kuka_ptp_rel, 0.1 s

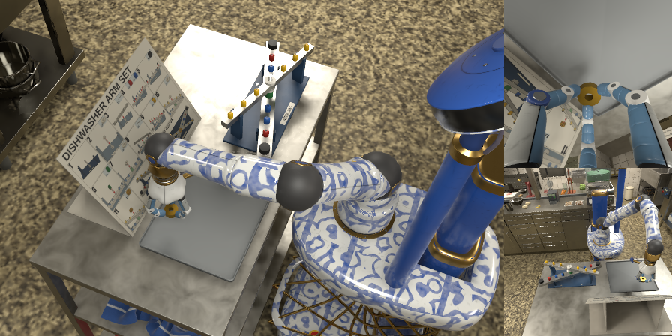R joints 114 -50 114 93 49 69 -120, 513 200 70, 1 0 -100, -33 94 0, 28, tips 0 -21 146, 20 12 146, -18 10 146. Torso joints 525. Base. Camera 82 837 1360, 18 -53 -83, -93 -37 3

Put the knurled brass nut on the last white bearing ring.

PTP_REL {A1 -0.47, A2 2.13, A3 -1.53, A4 2.35, A5 -1.56, A6 -0.15, A7 -1.91}
GRIP(12.8)
SET_thumb({thumb_x 0.0, thumb_y 1.5, thumb_z -1.0})
SET_index({index_x -2.0, index_y -1.1, index_z -1.5})
SET_middle({middle_x 1.6, middle_y -1.0, middle_z -1.6})
